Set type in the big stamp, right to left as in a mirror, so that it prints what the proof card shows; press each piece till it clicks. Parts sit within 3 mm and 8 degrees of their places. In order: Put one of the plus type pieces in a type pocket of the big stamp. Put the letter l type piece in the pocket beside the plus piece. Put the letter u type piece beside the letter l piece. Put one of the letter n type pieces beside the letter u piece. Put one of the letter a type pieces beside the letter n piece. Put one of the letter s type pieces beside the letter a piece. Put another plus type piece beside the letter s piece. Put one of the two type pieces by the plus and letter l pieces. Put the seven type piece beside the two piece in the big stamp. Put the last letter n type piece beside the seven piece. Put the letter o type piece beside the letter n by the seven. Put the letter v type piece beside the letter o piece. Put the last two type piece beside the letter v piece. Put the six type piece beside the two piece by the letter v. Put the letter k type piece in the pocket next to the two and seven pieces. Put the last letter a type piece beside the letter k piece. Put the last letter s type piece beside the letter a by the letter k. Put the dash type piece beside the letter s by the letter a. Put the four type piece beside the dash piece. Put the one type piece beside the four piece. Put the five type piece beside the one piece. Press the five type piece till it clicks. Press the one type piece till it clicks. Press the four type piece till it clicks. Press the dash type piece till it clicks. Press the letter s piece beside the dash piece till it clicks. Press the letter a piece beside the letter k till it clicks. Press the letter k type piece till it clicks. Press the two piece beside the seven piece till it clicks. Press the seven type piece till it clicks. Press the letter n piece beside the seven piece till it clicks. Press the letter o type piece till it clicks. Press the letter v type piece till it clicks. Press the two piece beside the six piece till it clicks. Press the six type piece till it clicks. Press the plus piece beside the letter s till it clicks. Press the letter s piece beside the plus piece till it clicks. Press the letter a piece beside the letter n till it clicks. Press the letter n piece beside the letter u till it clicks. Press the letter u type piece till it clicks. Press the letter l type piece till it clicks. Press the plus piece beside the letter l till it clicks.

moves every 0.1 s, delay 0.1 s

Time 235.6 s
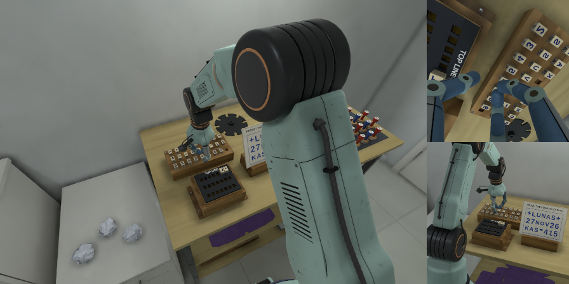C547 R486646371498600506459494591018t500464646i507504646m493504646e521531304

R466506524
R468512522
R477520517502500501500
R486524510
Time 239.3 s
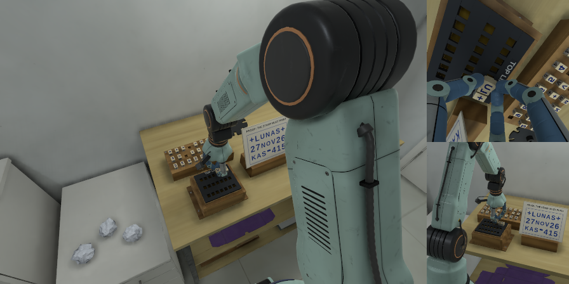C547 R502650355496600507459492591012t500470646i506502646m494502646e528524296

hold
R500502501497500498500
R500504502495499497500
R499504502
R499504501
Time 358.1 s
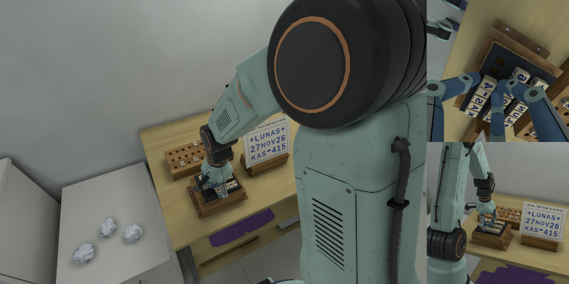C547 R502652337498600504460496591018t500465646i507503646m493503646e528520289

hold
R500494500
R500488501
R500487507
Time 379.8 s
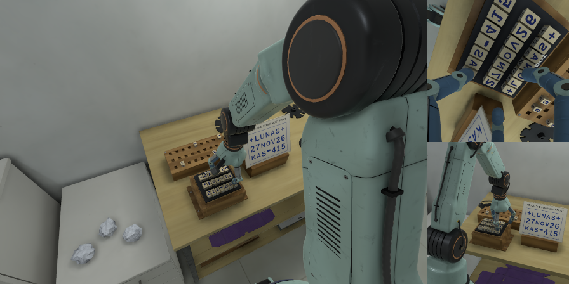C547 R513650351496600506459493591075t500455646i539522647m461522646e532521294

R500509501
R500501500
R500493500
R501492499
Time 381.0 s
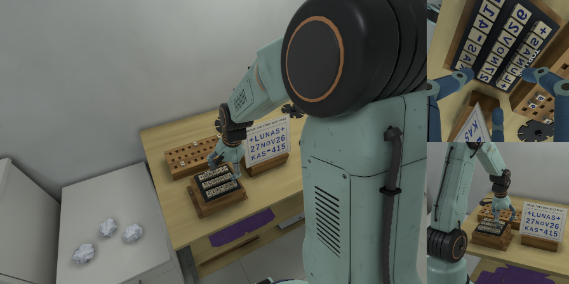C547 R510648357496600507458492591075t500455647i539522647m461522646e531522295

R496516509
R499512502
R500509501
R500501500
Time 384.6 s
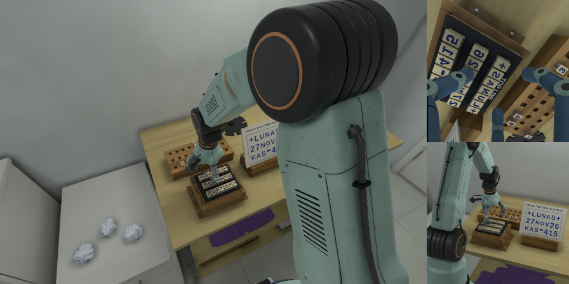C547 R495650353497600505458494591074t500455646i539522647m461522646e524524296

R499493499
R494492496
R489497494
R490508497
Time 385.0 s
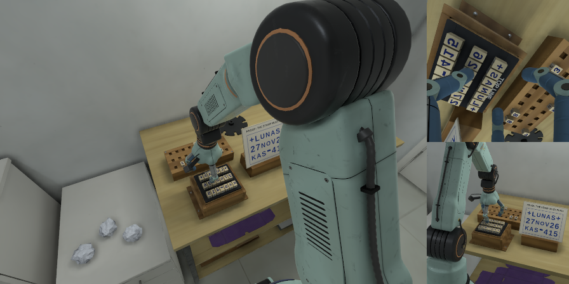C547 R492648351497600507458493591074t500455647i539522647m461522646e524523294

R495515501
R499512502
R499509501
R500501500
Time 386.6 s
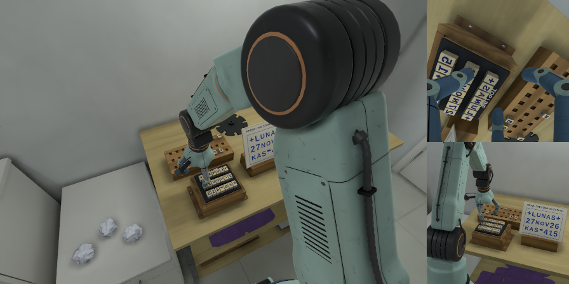C547 R488648349497600506458493591074t500455647i539522647m461522646e523523293

hold
R493500515
R488501527
R490509522
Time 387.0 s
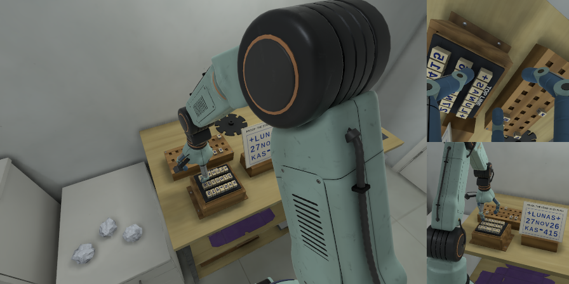C547 R486648353496600507458492591074t500455647i539522647m461522646e522524294

R496516510
R499512502
R500509501
R500501500t500501501
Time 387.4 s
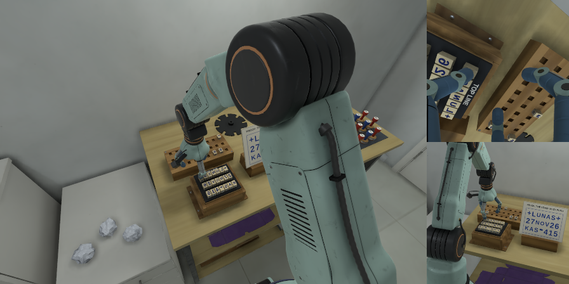C547 R484650357497600505458494591075t500455646i539522647m461522646e519529300

R502493499
R508492502
R513497505
R509508505
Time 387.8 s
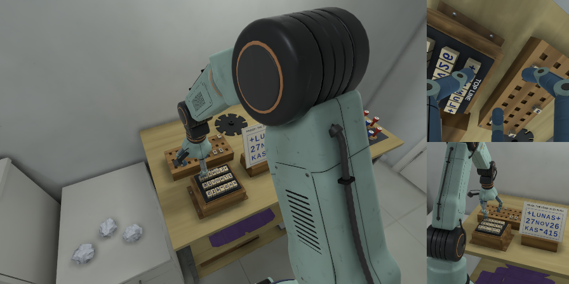C547 R487648358496600507458493591074t500455647i539522647m461522646e522527298

R502515503
R499512502
R499509501
R500501501t500499501
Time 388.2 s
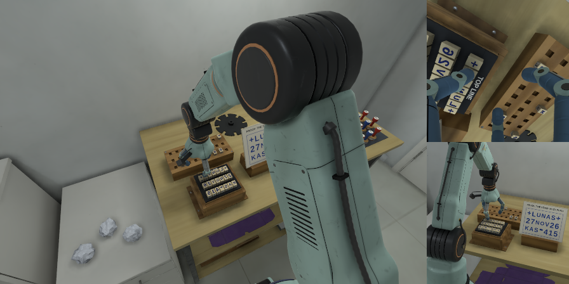C547 R488650359497600505458494591074t500456646i539522647m461522646e521528300

R502493500
R508492502
R512496505
R509508505
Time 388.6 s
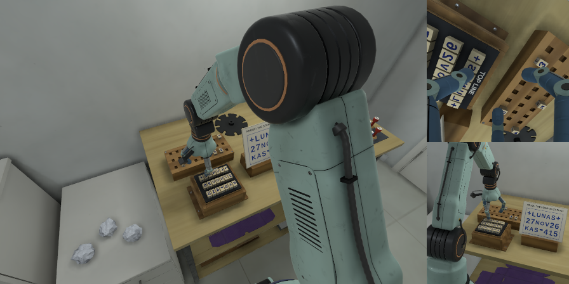C547 R491648359496600507458492591075t500455647i539522647m461522646e523527299

R502516503
R499512502
R499509501
R500501501t500500501
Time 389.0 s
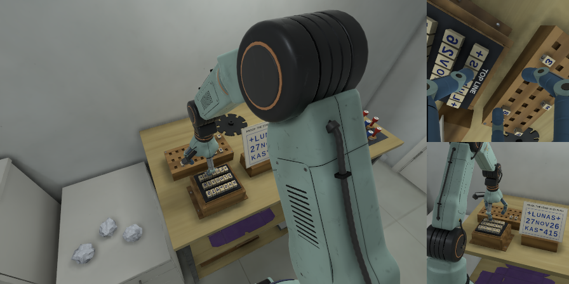C547 R491650360497600505458494591075t500455646i539522647m461522646e522528301

R501493500
R507492502t500500501
R513496505
R509508505
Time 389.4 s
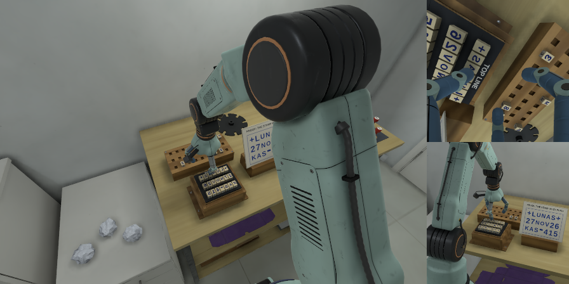C547 R495648361496600507458492591075t500455647i539522647m461522646e525526299

R502516503
R499512502
hold
R500501501t500500501
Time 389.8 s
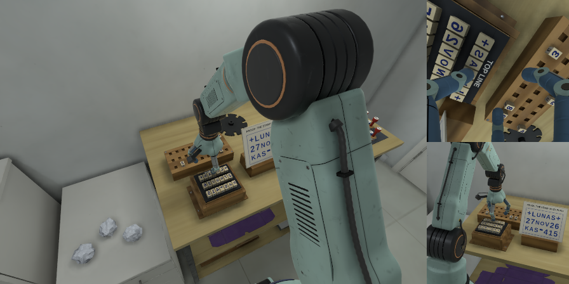C547 R495650362497600505458494591075t500455646i539522647m461522646e524528302

R501493500
R507492502
R512497505
R509508505
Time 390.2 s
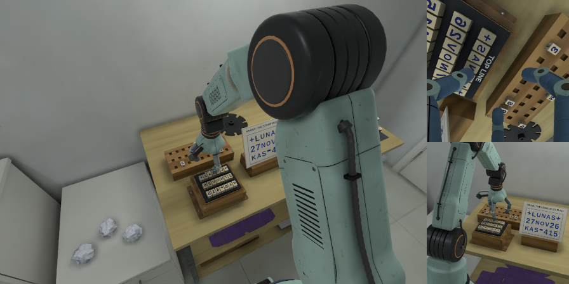C547 R498648363496600507459492591074t500455647i539522647m461522646e526526300

R502515504
R500512502
R500510501
R500501501
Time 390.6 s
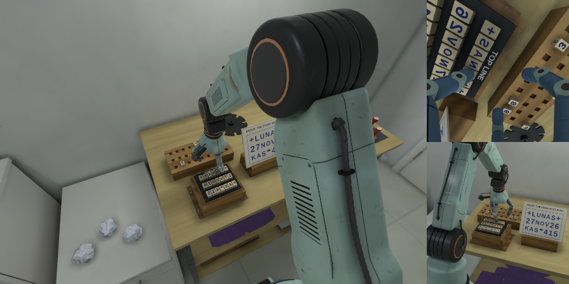C547 R499650364497600505459494591074t500456646i539522647m461522646e525528302

R502493500
R508492502t500499501
R512496505
R508508505
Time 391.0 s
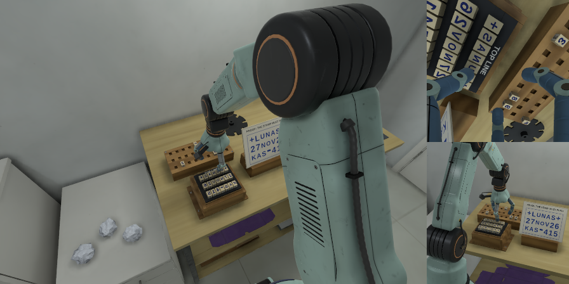C547 R501648364496600506459493591075t500455647i539522647m461522646e527526300

R502516504t500500499
R499512502
Rt500501500
R500501501t500501501
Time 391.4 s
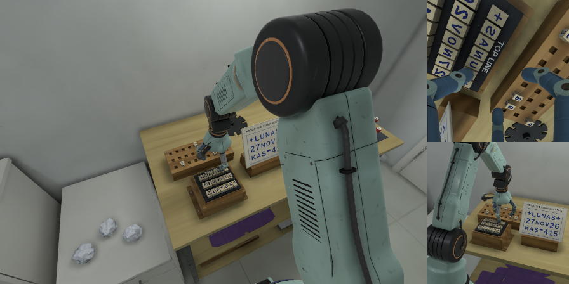C547 R502650365497600505458494591075t500454645i539522647m461522646e527528303

R502493500t500501502
R507492502
R512496505
R509508505
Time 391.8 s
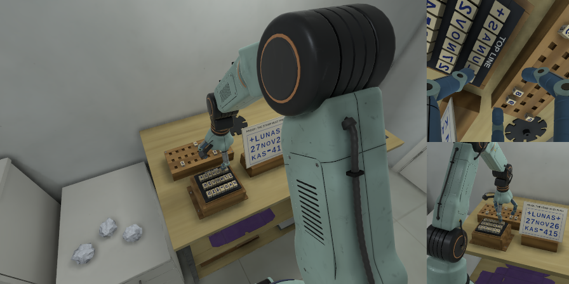C547 R504648366496600506458493591074t500455647i539522647m461522646e528527301

R502515504
R499512502
R499510501
R500502500
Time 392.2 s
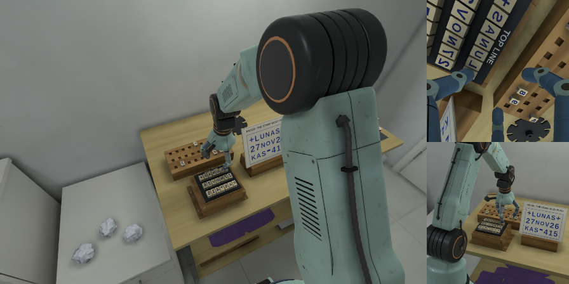C547 R506650367497600505459494591074t500455646i539522647m461522646e528528304

R500492499
R500483499t500499500
R500476499
R500471500
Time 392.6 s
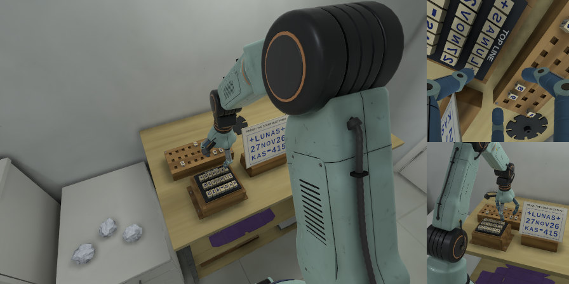C547 R506645366496600506458493591074t500455647i539522647m461522646e529526300

R500470501
R500481500
R500494500
hold
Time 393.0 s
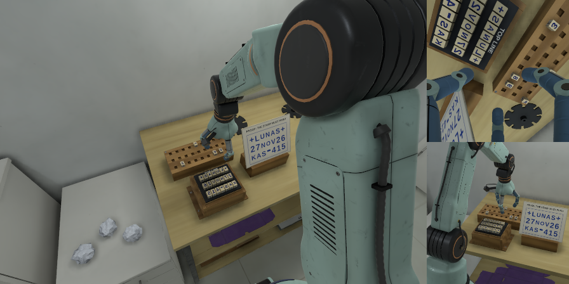C547 R506635366496600507458492591075t500455647i539522647m461522646e531522295

hold
R491485488t500494500i505503500m495503500
R482471475t500482500i516509500m485509500
R476473466t500471500i525515500m475515500
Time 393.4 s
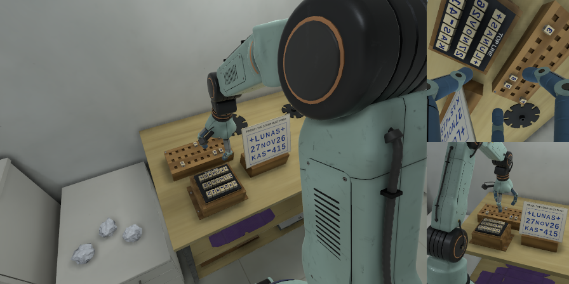C547 R503631363496600507458492591081t500451647i542524647m458524646e531521292

R472481462t500470500i527516500m473515500
R470486460
R470489459t500491499
R470492459
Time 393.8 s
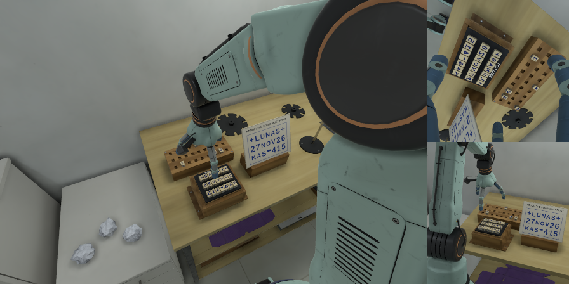C547 R491623346497600508458492591142t500418647i571541647m429540647e532515279

R471493461t500500499
R476495469t500501500
R484497479
R492498489
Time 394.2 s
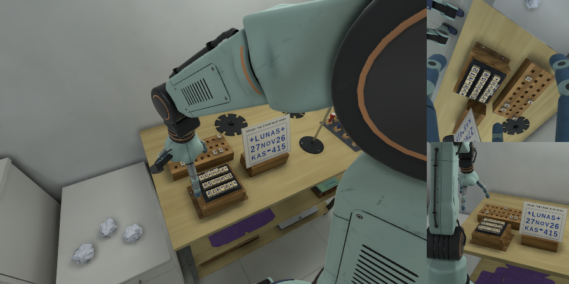C547 R480620330497600508458492591142t500418646i572541647m429541646e533512271

hold
hold
hold
hold
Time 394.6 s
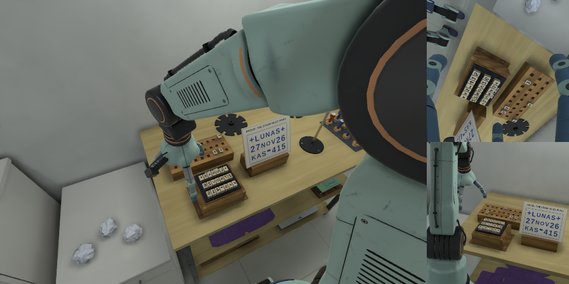C547 R479619329497600507458492591142t500418647i572541647m429541646e533512271

hold
hold
hold
hold
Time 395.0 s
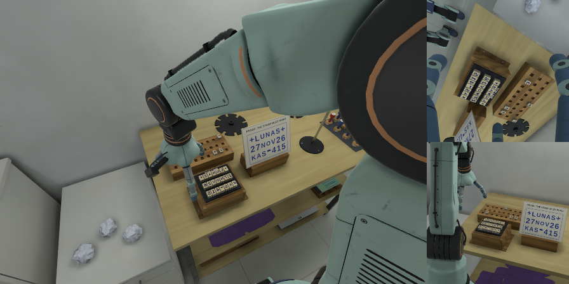C547 R479619329497600507458492591142t500418647i572541647m429541646e533512271

hold
hold
hold
hold
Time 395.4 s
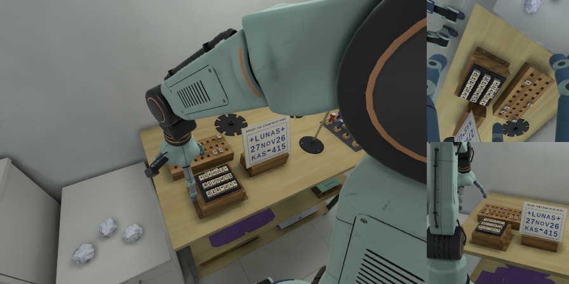C547 R479619329497600507458492591142t500418647i572541647m429541646e533512271

done
